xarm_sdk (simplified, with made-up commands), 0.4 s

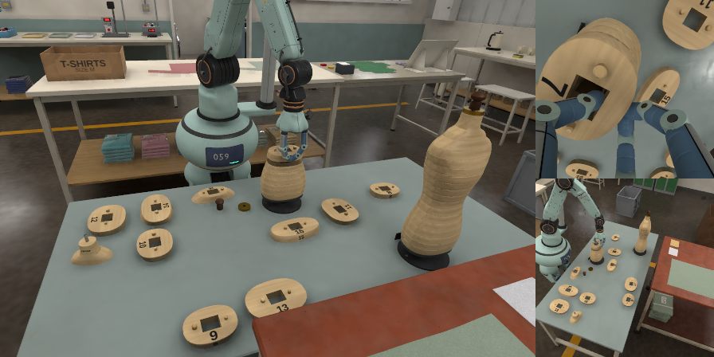R 322 156 199, 3 0 -100, 100 3 3, 15, tips 0 -32 146, 5 5 145, -6 5 145. Base. Camera 1165 -206 635, -82 28 -49, 31 95 3
arm.set_servo_cartesian([322.3, 156.1, 199.0, 178.1, -0.1, 91.8])
arm.set_gripper_position(89)
arm.move_thumb(0.0, -31.8, 145.9)
arm.move_index(4.7, 5.1, 144.9)
arm.move_middle(-5.8, 5.0, 144.7)
base.move(0.0, 0.0, 0.0)

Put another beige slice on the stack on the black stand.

arm.set_servo_cartesian([322.6, 156.3, 190.4, 178.1, -0.1, 91.8])
arm.set_gripper_position(97)
arm.move_thumb(0.0, -10.0, 137.9)
arm.move_index(-17.0, -10.2, 126.9)
arm.move_middle(16.0, -9.3, 126.8)
base.move(0.1, -0.2, 0.0)
